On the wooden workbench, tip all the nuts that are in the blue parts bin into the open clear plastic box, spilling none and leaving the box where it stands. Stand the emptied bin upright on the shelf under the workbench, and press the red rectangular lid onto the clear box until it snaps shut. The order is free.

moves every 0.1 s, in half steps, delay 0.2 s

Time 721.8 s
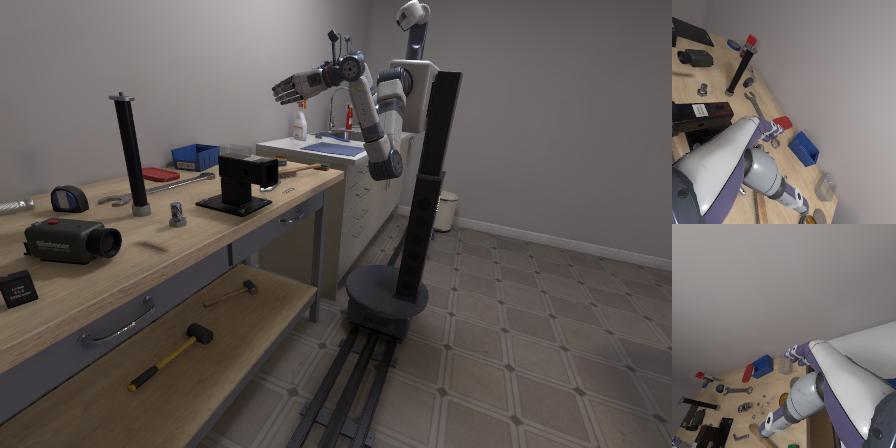C522 R482474687464534413413521544096t515488623i521606624m504606625r487607622l472604602e565518747 L463499531445531577576480562096t515512623i521394624m504394625r487393622l472396602e547553516

hold
B500502496
B500506486
B500512472
B500518458
B499524446
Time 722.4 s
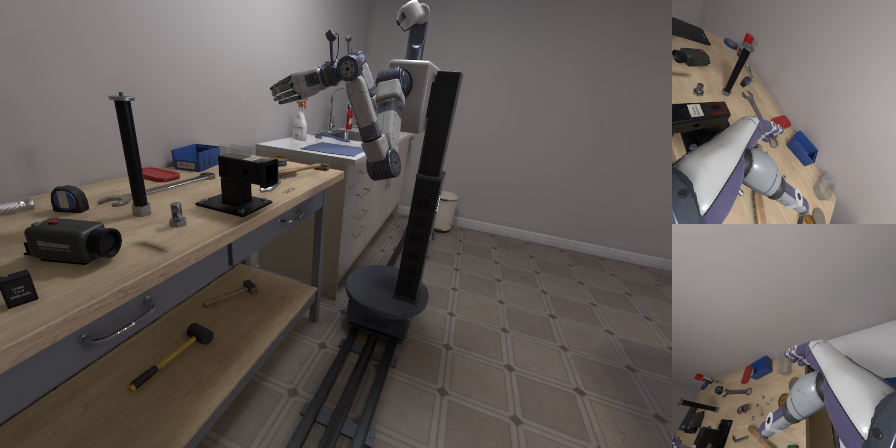C522 R484474689461533414415521548096t515488623i521606624m504606625r487607622l472604602e569518746 L459499535448531579578480559096t515512623i521394624m504394625r487393622l472396602e542553516

B497529436
B496532428
B495534423
B492534421
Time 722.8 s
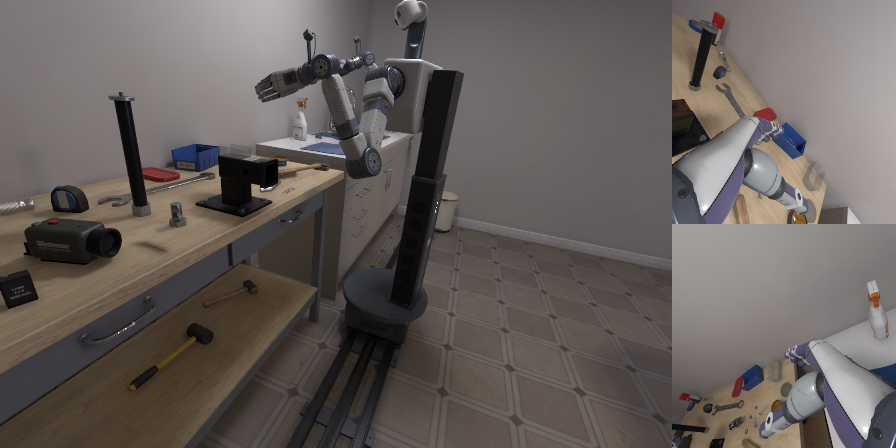C522 R495474695446534423424521562096t515488623i521606624m504606625r487607622l472604602e589518737 L443499548462531587587480545096t515512623i521394624m504394625r487393622l472396602e522553515

B490533423
B489531426
B489528432
B489523441
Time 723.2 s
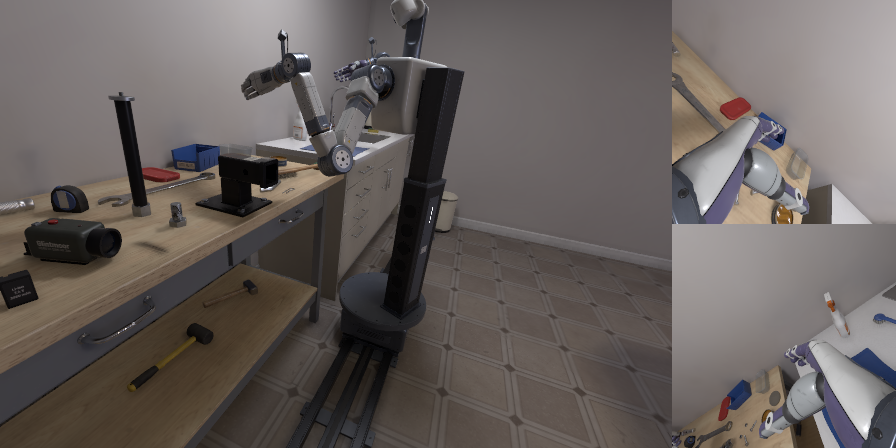C522 R512474700430534437440521577096t515488623i521606624m504606625r487607622l472604602e613518720 L429499567483531594595480524096t515512623i521394624m504394625r487393622l472396602e498553518

B490518452
B493512465
B496507479
hold
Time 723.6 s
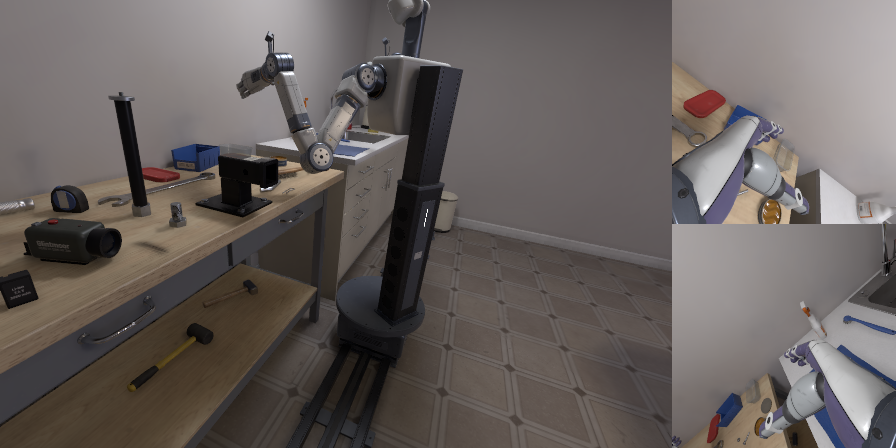C522 R525474700422534447452521585096t515488623i521606624m504606625r487607622l472604602e628518705 L423499581496531595597480510096t515512623i521394624m504394625r487393622l472396602e485553522

hold
hold
hold
hold
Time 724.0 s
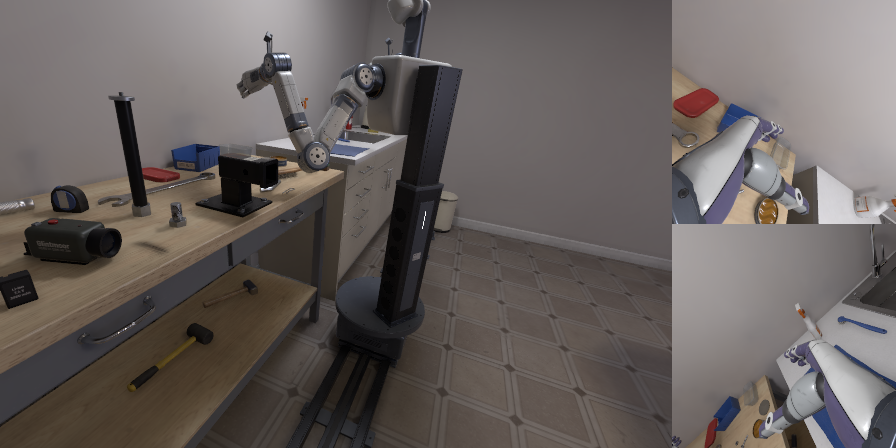C522 R526474700421534448453521586096t515488623i521606624m504606625r487607622l472604602e629518704 L423499583498531595598480509096t515512623i521394624m504394625r487393622l472396602e484553523

Li500499500
Lt500505498i500493497m500497498r500499500
Lt500513493i500485492m500489494r500493496l500497498
Lt501519488i500480487m500483489r500487492l499491494
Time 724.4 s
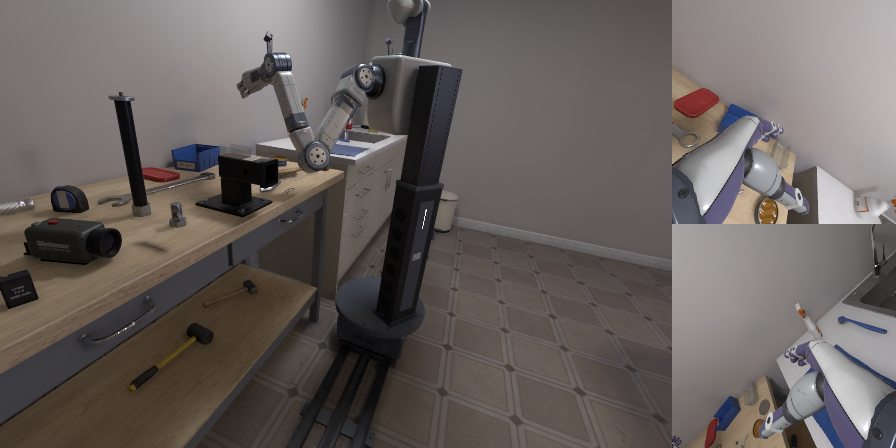C522 R526474700421534448453521586096t515488623i521606624m504606625r487607622l472604602e629518704 L423499583498531595598480509096t515513623i521394624m504393625r487393622l472396602e484553523

Lt500519487i500481486m500483488r500484489l498483486
Lt498512489r500484488l498482483
Lt499506494i500494493m500491493
Lt500502497m500495496r500493494
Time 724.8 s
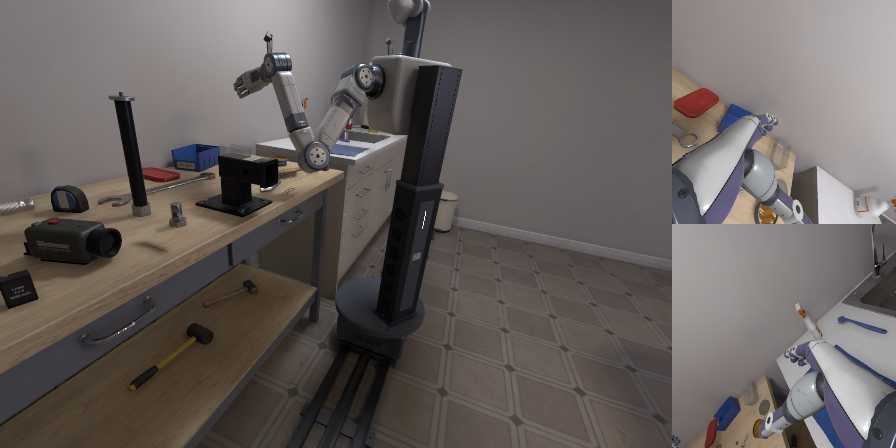C522 R526474700421534448453521586096t515488623i521606624m504606625r487607622l472604602e629518704 L423499583498531595598480509096t515534609i521372610m504375612r487376611l470380590e484553523

Ll499498498
L496506501498502501500t500494506i500511509m500507506r500505504l502508509
L485522503492504503500t500490509i500507507m500507506l502505505
L471544507483506507500t500492506i500504502m500503501r500506505l501504504
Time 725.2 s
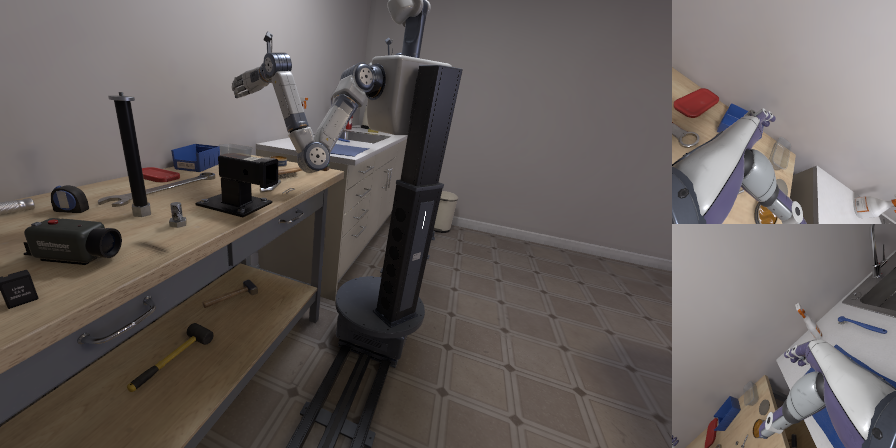C522 R526474700421534448453521586096t515488623i521606624m504606625r487607622l472604602e629518704 L423499583498531595598480509096t515535608i521372609m504371610r487370606l470377586e484553523

L456564510475508509500t500499501i500504503m500506504r500505504l501503503
L444578513470510513500t500500499r500505504
L438586515467512512500m500504504
L436590518464512511500t500498501m500502502
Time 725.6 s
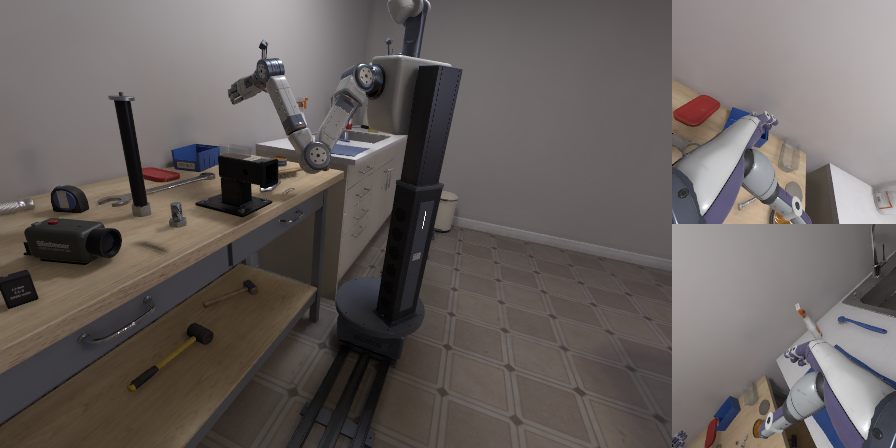C522 R526474700421534448453521586096t515488623i521606624m504606625r487607622l472604602e629518704 L415511584501545589599487505096t515529613i521380615m504379616r487378612l472384593e486553522

L434588519463510512500
L433586522462508511500
L431580526462508511500t500498501
L430576529461506509500t500495503i500505502m500503501
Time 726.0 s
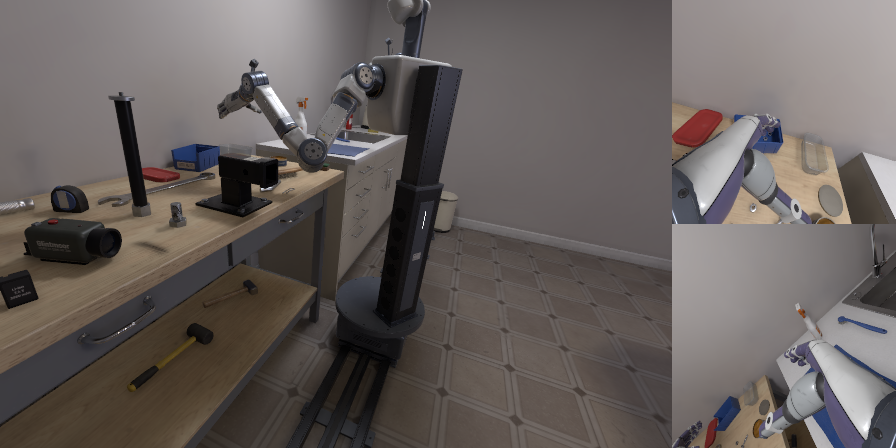C522 R526474700421534448453521586096t515488623i521606624m504606625r487607622l472604602e629518704 L402530588503566575600496499096t515526615i521381616m504381618r487380614l472384593e482550520

L432568528462504508500t500501500i500501500m500500499
L433560525462504508500t500501500i500499499m500500499
L434550524461504509500t500501500i500497499
L435540521461504509500m500499500
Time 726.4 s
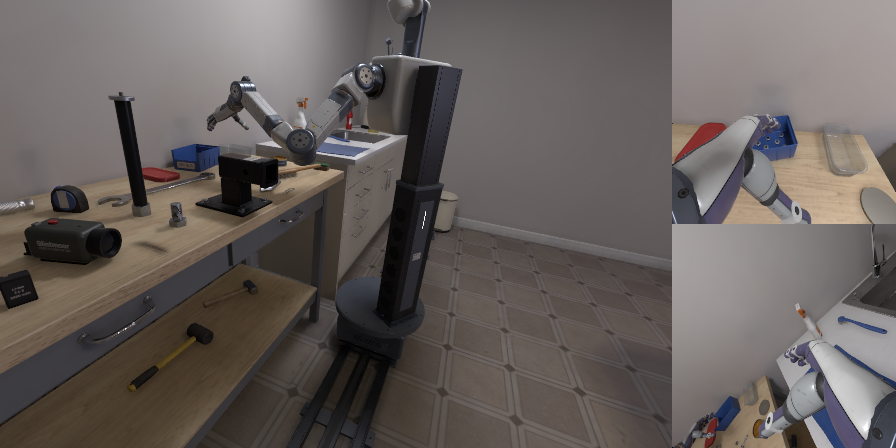C522 R526474700421534448453521586096t515488623i521606624m504606625r487607622l472604602e629518704 L388545593502584555600500495096t515525616i521383617m504382617r487380614l472384593e472543520

L437532517461504509500
L438524512461504506500t500500499
L443516504461502506500
L446510495460502505500
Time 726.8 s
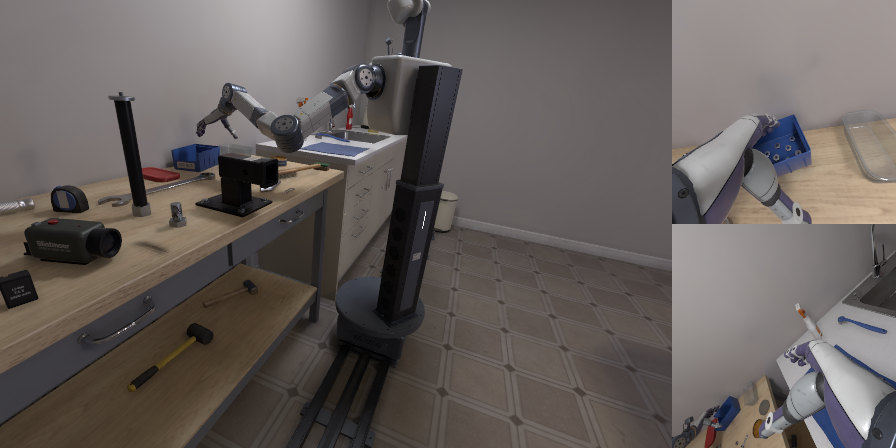C522 R526474700421534448453521586096t515488623i521606624m504606625r487607622l472604602e629518704 L375553595499595530599504490096t515525616i521381617m504381617r487380614l472384593e459532524

L450504485461502502500
L451496477462502501500
L456494474465502501500
L465494475469502501500
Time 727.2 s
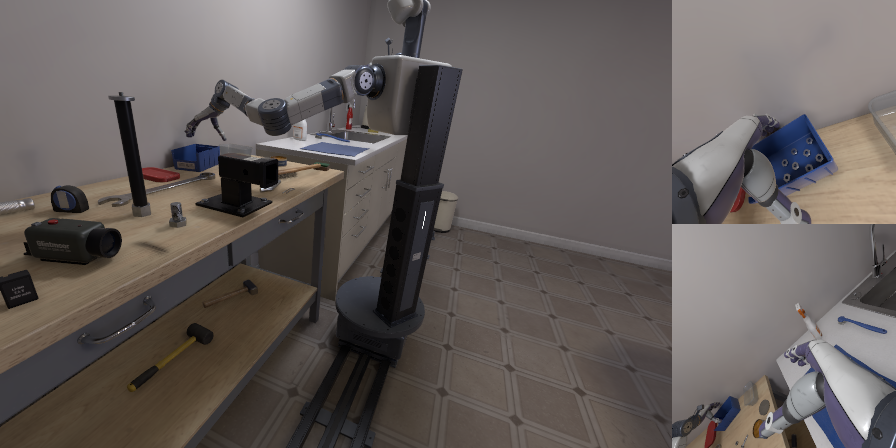C522 R526474700421534448453521586096t515488623i521606624m504606625r487607622l472604602e629518704 L365554592498600503599502488096t515525615i521381617m504381617r487380614l472384593e448520529

L474494482477502498500
L482496488486500500500
L492498496493500500500
hold
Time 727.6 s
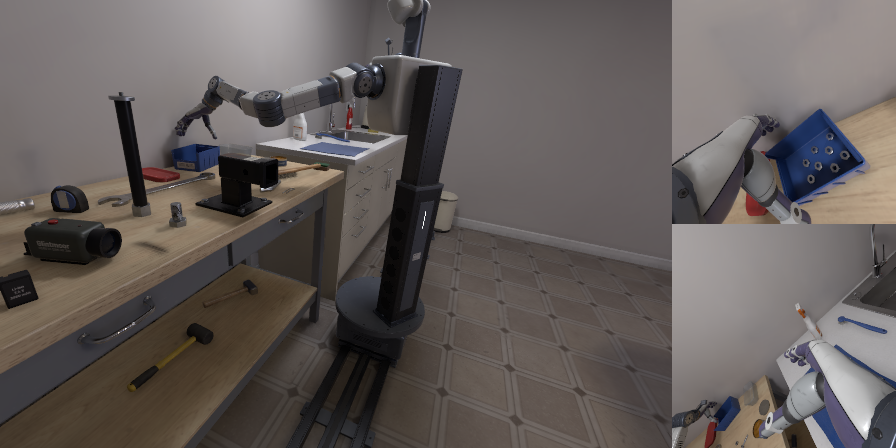C522 R526474700421534448453521586096t515488623i521606624m504606625r487607622l472604602e629518704 L359553587498599486599500487096t515525615i521381617m504381617r487380614l472384593e444516534

L500500500
hold
L500502500
L500512500
L498526501
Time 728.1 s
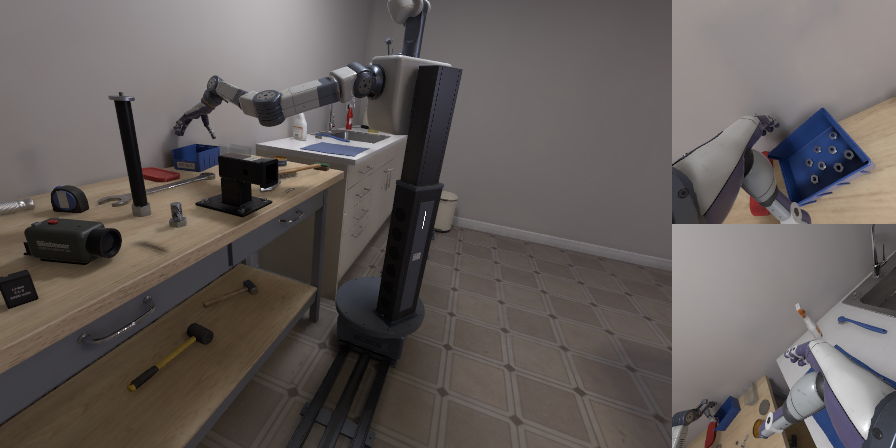C522 R526474700421534448453521586096t515488623i521606624m504606625r487607622l472604602e629518704 L359553587498599484599500487096t515525615i521381617m504381617r487380614l472384593e444516535

L497538502
L497540502
L498542504
L497540502
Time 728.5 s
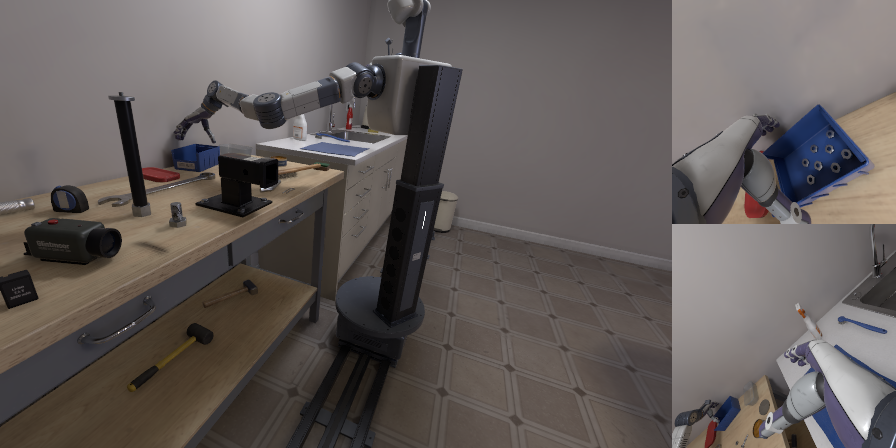C522 R526474700421534448453521586096t515488623i521606624m504606625r487607622l472604602e629518704 L358560587498599484599500486096t515525615i521381617m504381617r487380614l472384593e445519536

L498538501
L498532501501502502500
L498522501
hold
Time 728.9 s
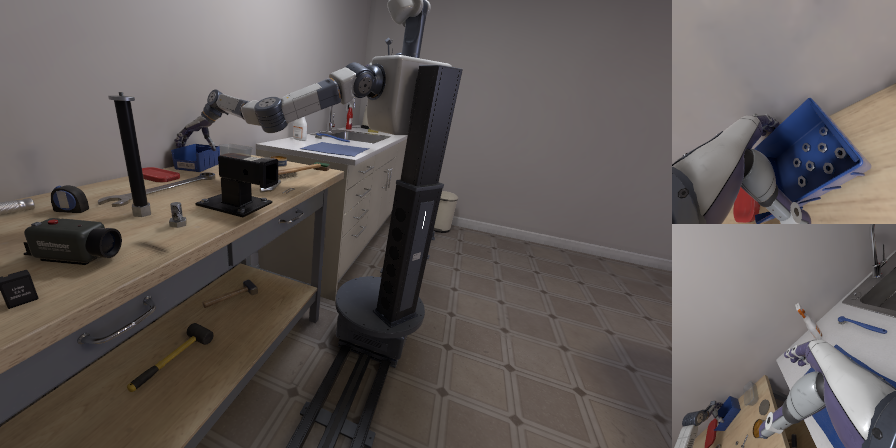C522 R526474700421534448453521586096t515488623i521606624m504606625r487607622l472604602e629518704 L358567588498599485599500486096t515525615i521380616m504381617r487380614l472384593e446522537

Li500502500
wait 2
Lt500500501i501500500m500501501r500501501l500501501
Lt500496503i500498499m500505503r500505503l500505504
Lm500505503r500505503
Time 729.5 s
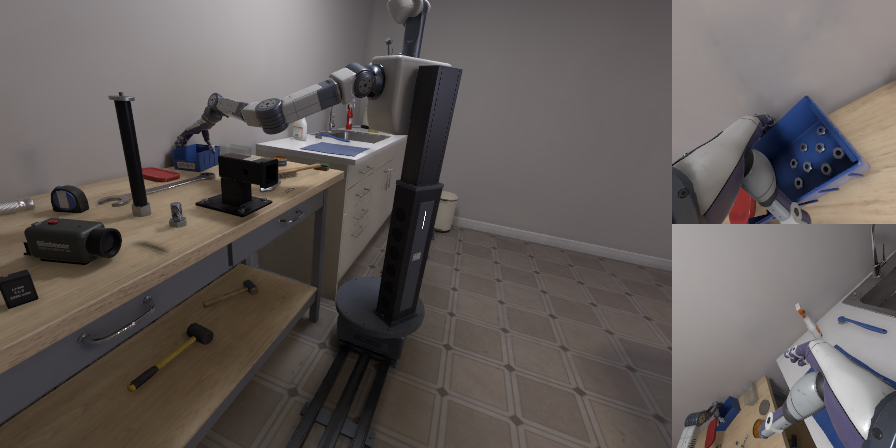C522 R526474700421534448453521586096t515488623i521606624m504606625r487607622l472604602e629518704 L357569588498599485599500486096t515525615i521381616m504381617r487381614l472384594e446523537

Lt500496502m500505503r500505503l500505504
Lm500499500r500499500l500505504
Lm500500499r501500500l500501501
Lt500490503i500506503m500504501r500502501
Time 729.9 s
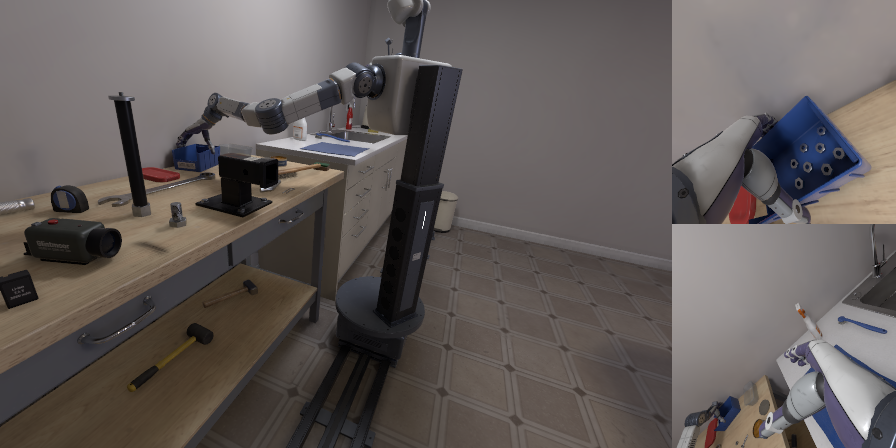C522 R526474700421534448453521586096t515488623i521606624m504606625r487607622l472604602e629518704 L357569588497599485599500486096t515521618i521380615m504385620r487385617l472390599e446523537

Lt501476506i500513505m500509502r500504502l500499499
Lt501468506i500517506m500511503r500505502
Lm500511503r500506502
Lm500512503r500507502
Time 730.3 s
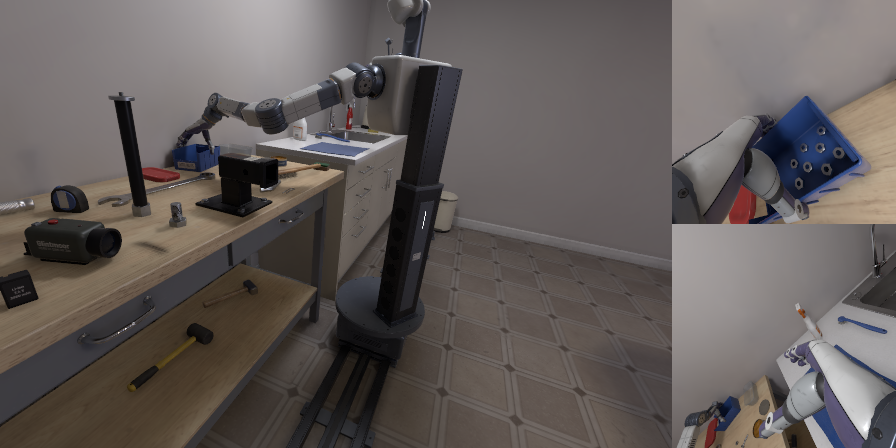C522 R527474700421534448453521586096t515488623i521606624m504606625r487607622l472604602e629518704 L357569588497599485599500486096t515515620i521385617m504386620r488385617l472391599e446523537

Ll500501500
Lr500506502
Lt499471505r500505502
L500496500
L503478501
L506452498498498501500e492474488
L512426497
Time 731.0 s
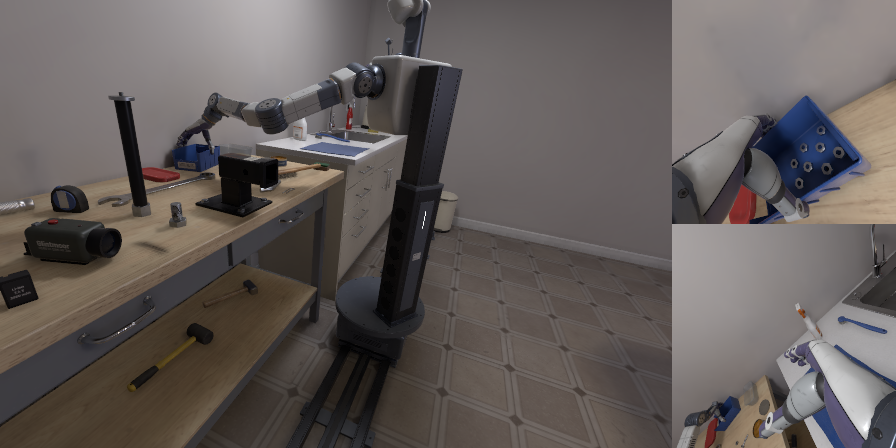C522 R526474700421534448453521586096t515488623i521606624m504606625r487607622l472604602e629518704 L358568588498599485599500486096t516515620i521385617m504386621r488386617l472392599e446522537

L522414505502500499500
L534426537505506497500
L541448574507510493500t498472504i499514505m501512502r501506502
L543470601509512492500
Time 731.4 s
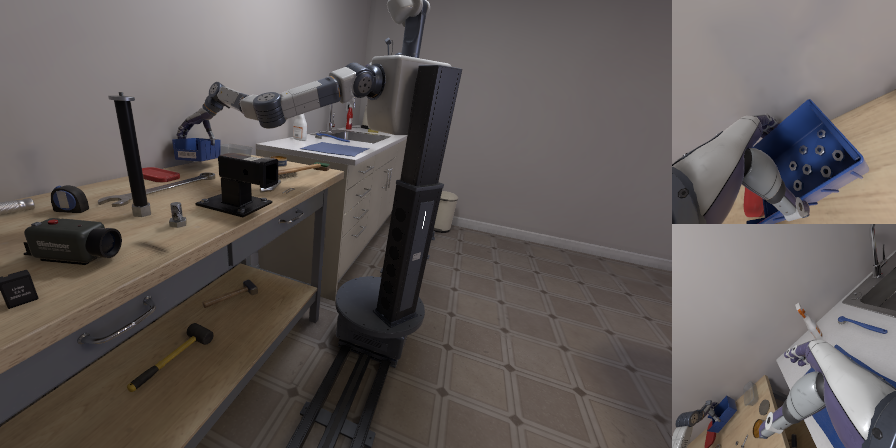C522 R526474700421534448453521586096t515488623i521606624m504606625r487607622l472604602e629518704 L361554588498599485599500486096t516515621i521385617m503386621r487386617l472392599e445516534

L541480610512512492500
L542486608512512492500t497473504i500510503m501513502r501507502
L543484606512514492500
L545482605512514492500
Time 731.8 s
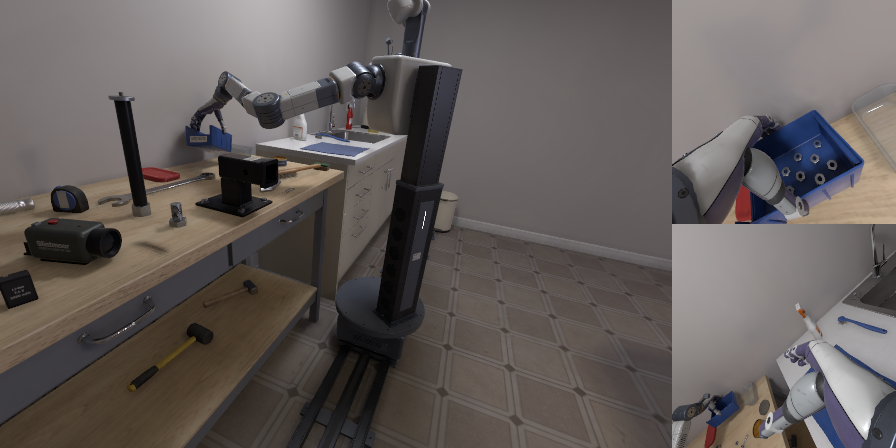C522 R526474700421534448453521586096t515488623i521606624m504606625r487607622l472604602e629518704 L369549608502600492597497478096t516514621i521389619m503385621r488385617l472392599e443521545

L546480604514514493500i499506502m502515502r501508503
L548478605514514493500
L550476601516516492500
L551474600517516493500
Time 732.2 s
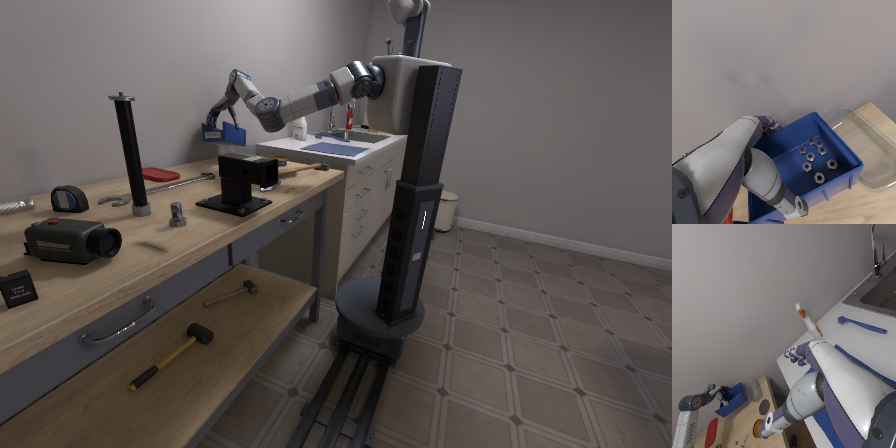C522 R526474700421534448453521586096t515488623i521606624m504606625r487607622l472604602e629518704 L379545630506600500595494468096t514513621i521390619m503385621r488385617l472392599e442524558

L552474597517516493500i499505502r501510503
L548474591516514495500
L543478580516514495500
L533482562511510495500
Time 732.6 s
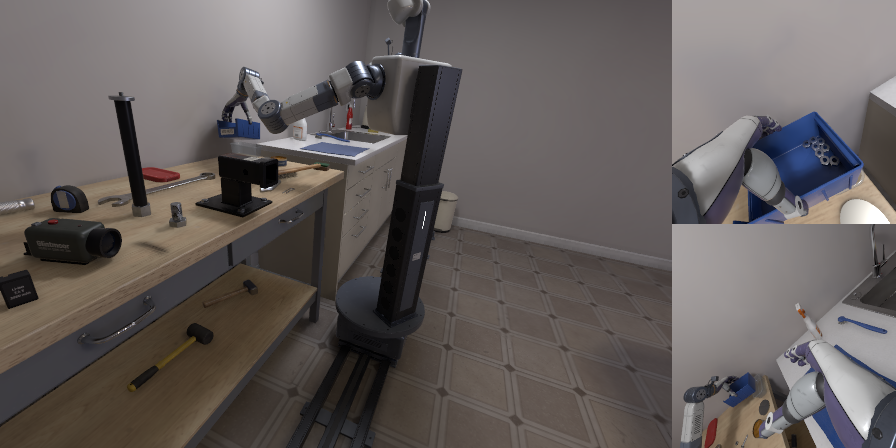C522 R526474700421534448453521586096t515488623i521606624m504606625r487607622l472604602e629518704 L390540650512599510590494457096t515513621i521390619m503385621r488385617l472392599e443526570

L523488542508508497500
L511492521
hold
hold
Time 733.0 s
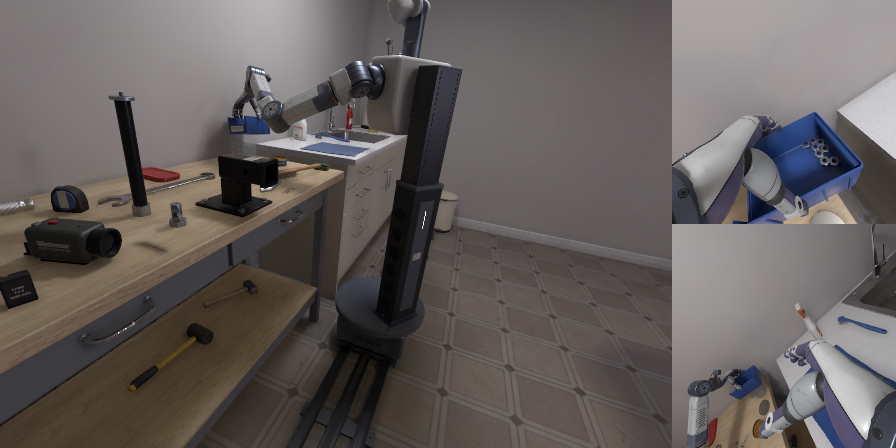C522 R526474700421534448453521586096t515488623i521606624m504606625r487607622l472604602e629518704 L396537662515598516587494450096t514513621i521390620m503385621r488385617l472392599e444527577

L498498494i499504501
L493498478503498501500
L486498457504496502500
L475498433507494503500e495502431
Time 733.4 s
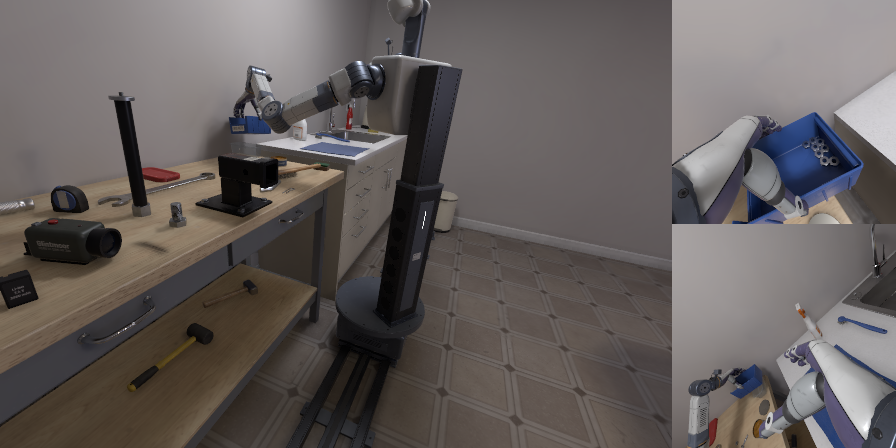C522 R526474700421534448453521586096t515488623i521606624m504606625r487607622l472604602e629518704 L396537662515598516587495450096t514513621i521390619m503385621r488385617l472392599e444527575

L470498417508494504500t498475503i499504501m503516502r501511504
L466498412509494506500
L467500409507492507500
L468500411506492506500
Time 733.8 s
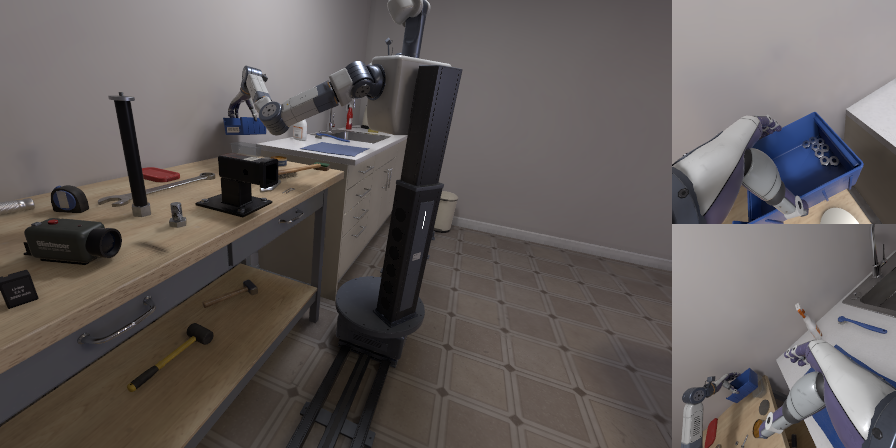C522 R526474700421534448453521586096t515488623i521606624m504606625r487607622l472604602e629518704 L391537648512597521589499454096t514513621i521390619m503385621r488385617l472392599e443528560

L468498411508494504500i499503501r500512504
L468502411508494504500
L466508412506494506500
L468518415505494504500
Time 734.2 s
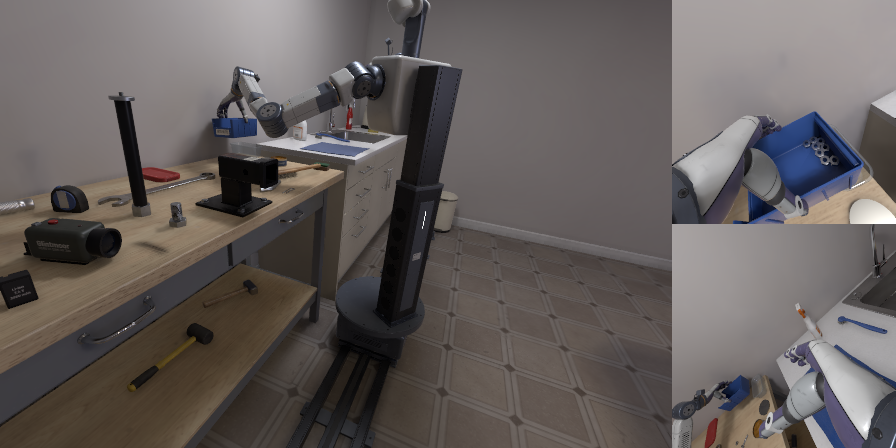C522 R526474700421534448453521586096t515488623i521606624m504606625r487607622l472604602e629518704 L383538631507596526591505458096t515513621i521390619m503384621r488385617l472392599e446527543

L469524420504496502500t497476503r501513504
L471532426
L471538430501498502500
L474546435
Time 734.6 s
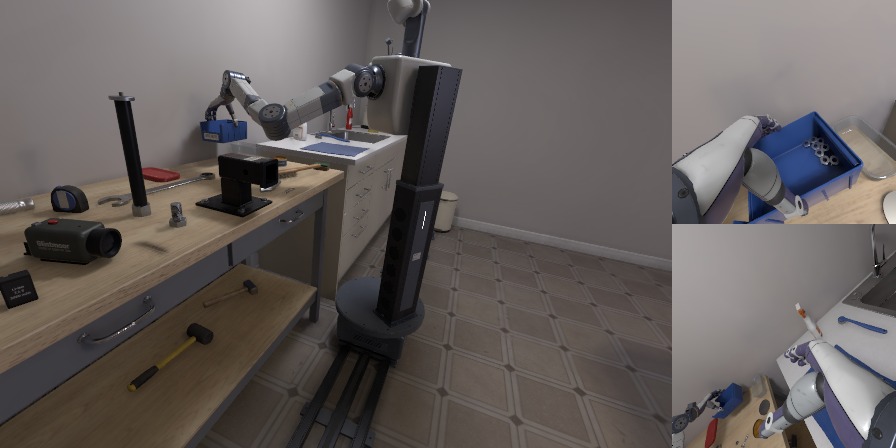C522 R526474700421534448453521586096t515488623i521606624m504606625r487607622l472604602e629518704 L376542614503595530592509461096t514513621i521390619m503384621r488385617l472392599e451528533

L475550437
L475550440
L476548442
L481542453i499503501r500514505
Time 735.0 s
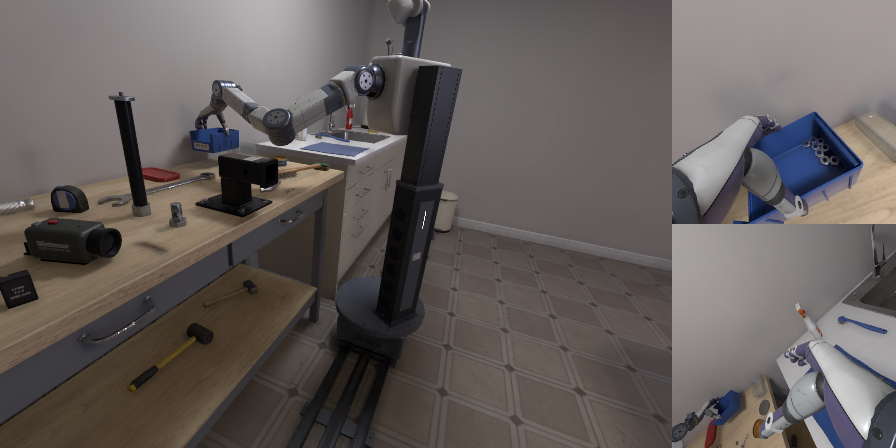C522 R526474700421534448453521586096t515488623i521606624m504606625r487607622l472604602e629518704 L371551601503595530592509462096t514513621i521390619m503384621r488385617l472392599e455532529

L488534467
L493528483
L497524492i499502501r501515505
L499520498
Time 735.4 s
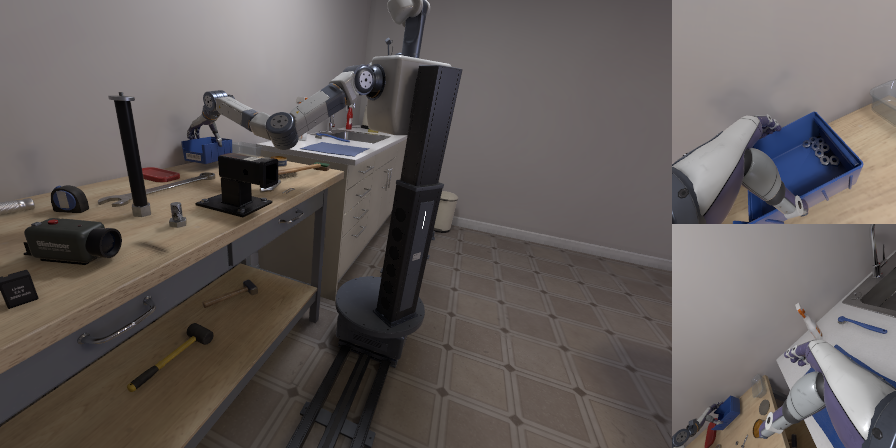C522 R526474700421534448453521586096t515488623i521606624m504606625r487607622l472604602e629518704 L367560592503595530592509462096t515513621i520390619m503384621r487385617l472392599e458534528

L500520500
L502520499m503517503r501516505
L502518499
L500512500
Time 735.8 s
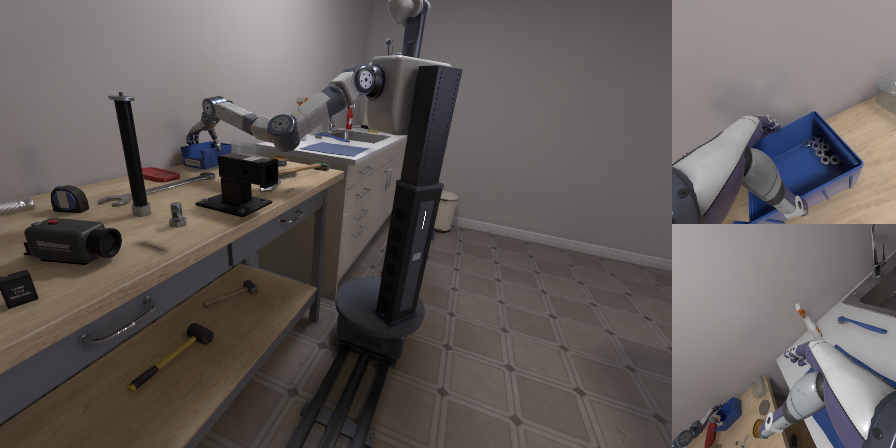C522 R526474700421534448453521586096t515488623i521606624m504606625r487607622l472604602e629518704 L367565592503595530592509462096t515513621i520389619m503384621r487385617l472392599e459536528

hold
hold
L500504500502500499500
hold
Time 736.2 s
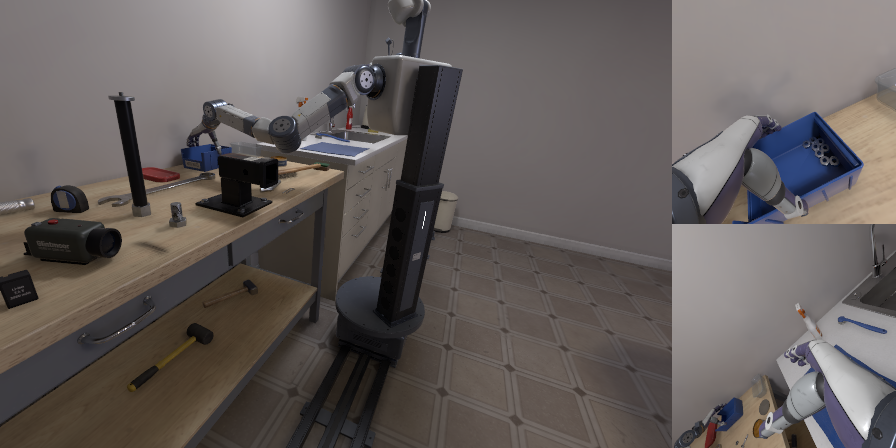C522 R527474700421533448453521586096t515488623i521606624m504606625r487607622l472604602e629518704 L367566592502595530592510462096t515513621i520389619m504385621r488385617l472392599e459536528

Lt496477503r500517505
L500506500t498488502i500501500m501508501r500508503
Lt501500500i500499500m500501500r500500501
Lt500502499i500498499m500498499r500498499l500498498
Lt500504498i500496497m500496497r500497497l500496497
Lt499508496i500491493m500493494r500495495l500490492
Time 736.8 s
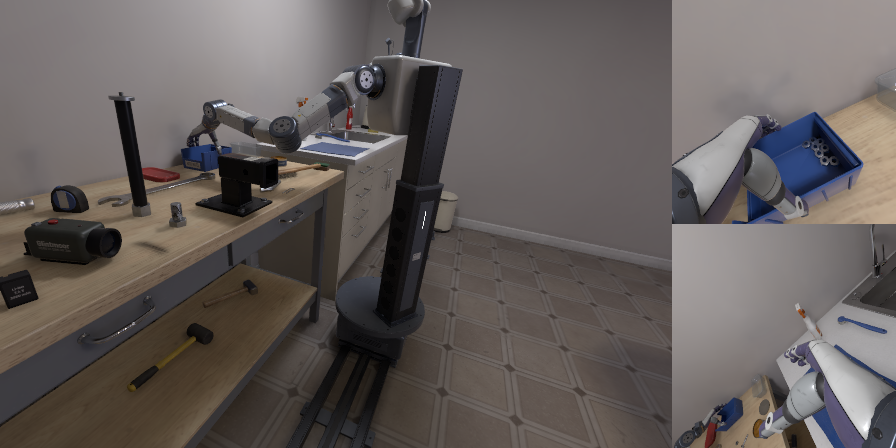C522 R527474700421534448453521586096t515488623i521606624m504606625r487607622l472604602e629518704 L367566592502595531592510462096t515515621i521388619m503383621r488383617l472391598e459537528

L500504500499500498500t501512493i500487491r500494495l500492494
Lt501509495i500487492m501498497r500497497
Lt499504497i500497500m501501500r500499499
Lt500501499i500504505
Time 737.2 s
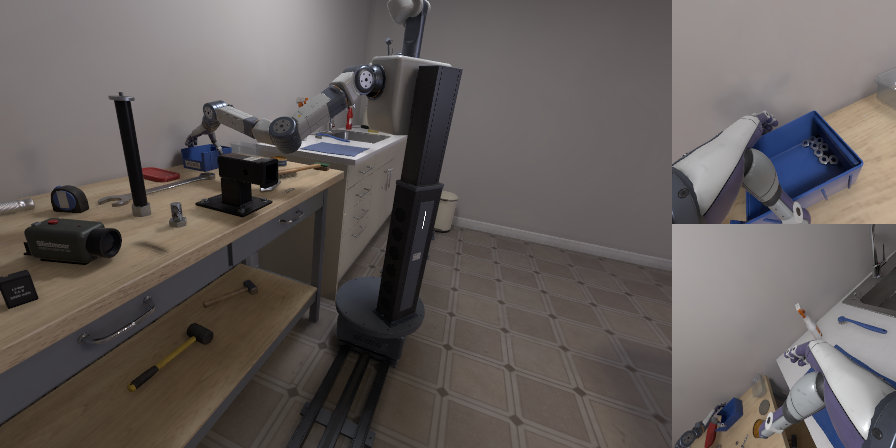C522 R526474700421534448453521586096t515488623i521606624m504606625r487607622l472604602e629518704 L367567592502595530592510462096t516527615i521375610m503377615r488377612l472382591e459537528

Lm500501501r500500501
hold
hold
hold
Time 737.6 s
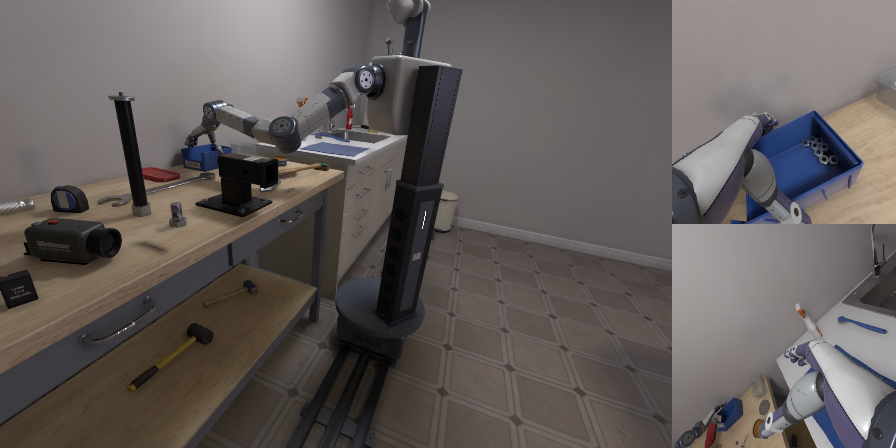C522 R526474700421534448453521586096t515488623i521606624m504606625r487607622l472604602e629518704 L367567592503595530592510462096t515527614i521379615m504378616r488378612l472382591e459537528

L500478500t500495504i500505504m500506504r500507504l500503503
L499456503
L503440512499506503500i500505504l500503503
L508444523497514502500t500498501i500503501l500503503
L513458542495526503500t500498500
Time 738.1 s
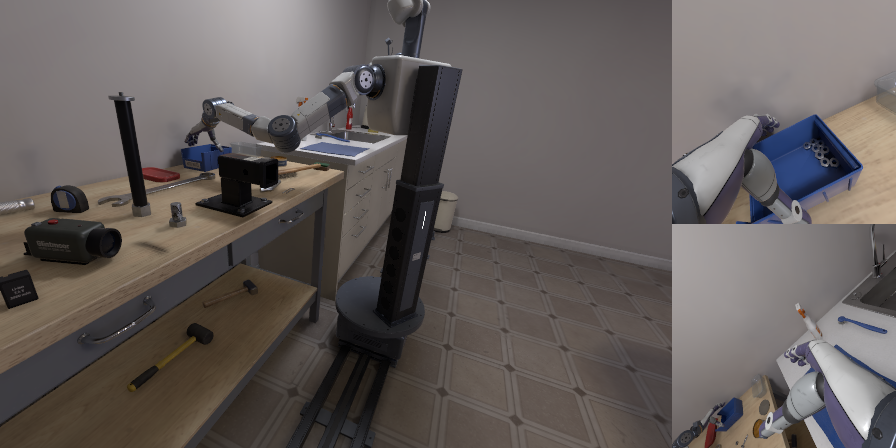C522 R526474700421534448453521586096t515488623i521606624m504606625r487607622l472604602e629518704 L367561592502595530592510462096t515523617i521383618m504383619r488384616l472385594e458534528

L518474557494534502500i500502501m500501501
L521484565493538500500t500494502i500505502m500504501
L522482567493540500500t500501500i500499500m500501500
L522484567494540502500t500501500i500498499m500499500
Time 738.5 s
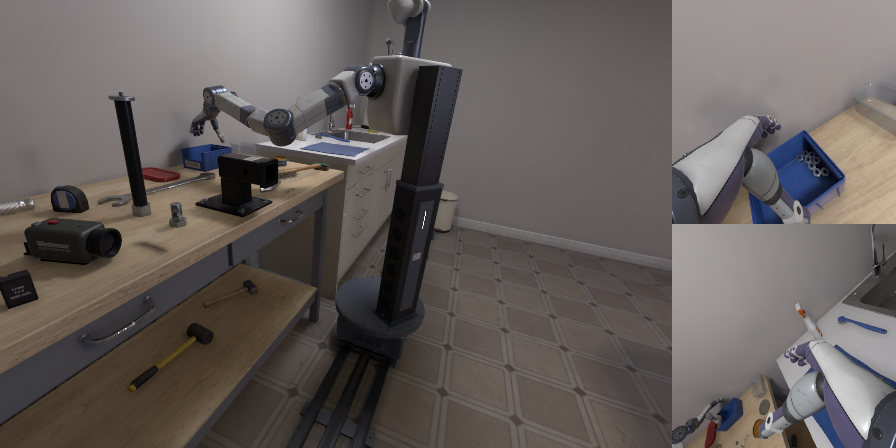C522 R526474700421534448453521586096t515488623i521606624m504606625r487607622l472604602e629518704 L370554601506596526583510445096t515521618i521386619m504385620r488385616l472387596e452529531

L522484567494540502500
L522488567494540502500m500499500
L521490565495540503500
L523496564496540505500
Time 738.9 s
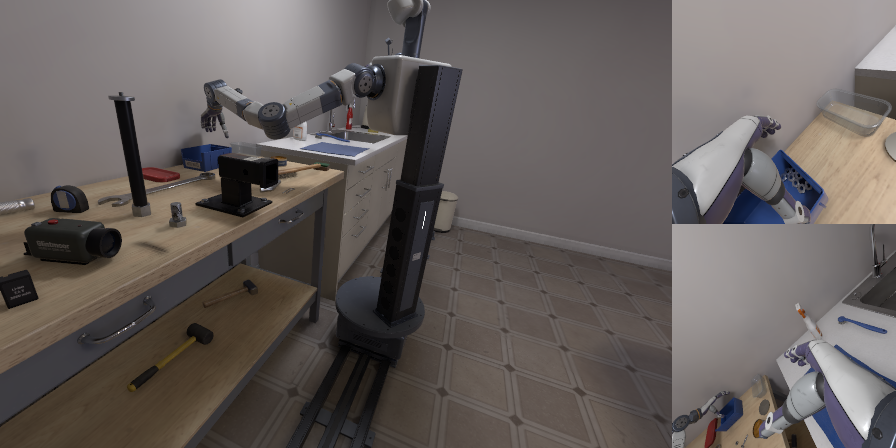C522 R526474700421534448453521586096t515488623i521606624m504606625r487607622l472604602e629518704 L375551614511598518564507423096t515521618i521385619m504385620r488385616l472387596e446525540

L522496562496538505500
L522500560494538506500
L521504558496538508500
L521510558497540509500
